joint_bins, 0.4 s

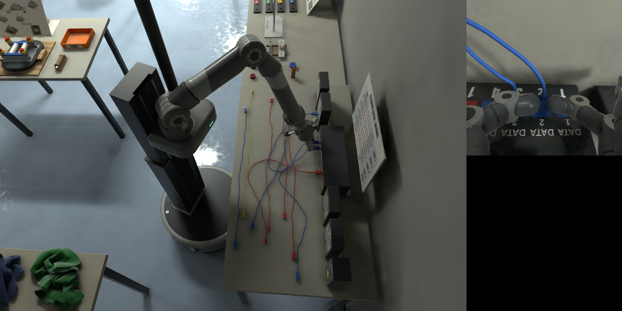R joints -53 62 -19 101 -53 -14 -4, 575 376 54, 37 22 -90, -41 91 6, 8, tips 0 -18 157, 30 102 174, 0 14 160, -30 126 155. Torso joints 911. Base. Camera 731 -589 1507, -30 42 -86, 89 45 -8

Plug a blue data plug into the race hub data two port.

130 128 131 127 123 132 129 0 128 128 128 128 132 126 128 128 128 128 128 128 128 128 128 128
